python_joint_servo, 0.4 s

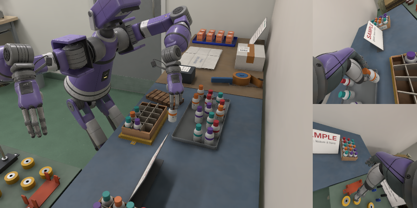R joints 124 112 -66 114 -100 86 -150, 330 -540 273, 0 0 -100, 86 -50 0, 96, tips 15 -12 123, 21 106 124, 4 106 125, -13 107 122. L joints 142 21 -116 103 82 -39 44, 522 -56 153, 1 0 -100, -71 71 0, 16, tips 15 -30 124, 24 -60 125, 6 -62 125, -10 -41 58. Torso joints 406. Base. Camera 1018 -839 741, -51 68 -53, 81 59 -2
right.servo_j([2.173, 1.952, -1.158, 1.998, -1.738, 1.506, -2.610])
right.gripper.move(0.096)
right.move_thumb(0.015, -0.012, 0.123)
right.move_index(0.021, 0.106, 0.124)
right.move_middle(0.004, 0.106, 0.125)
right.move_ring(-0.013, 0.107, 0.122)
left.servo_j([2.484, 0.370, -2.029, 1.792, 1.439, -0.683, 0.773])
left.gripper.move(0.016)
left.move_thumb(0.015, -0.030, 0.124)
left.move_index(0.024, -0.060, 0.125)
left.move_middle(0.006, -0.062, 0.125)
left.move_ring(-0.010, -0.041, 0.058)
torso.move(0.406)
base.move(0.000, 0.000, 0.000)

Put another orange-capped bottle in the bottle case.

right.servo_j([2.172, 1.953, -1.162, 2.000, -1.740, 1.503, -2.609])
left.servo_j([2.560, 0.189, -1.921, 2.036, 1.217, -1.019, 1.539])
left.gripper.move(0.002)
left.move_thumb(0.017, -0.043, 0.120)
left.move_index(0.022, -0.052, 0.123)
left.move_middle(0.006, -0.055, 0.122)
left.move_ring(-0.010, -0.042, 0.057)
torso.move(0.407)
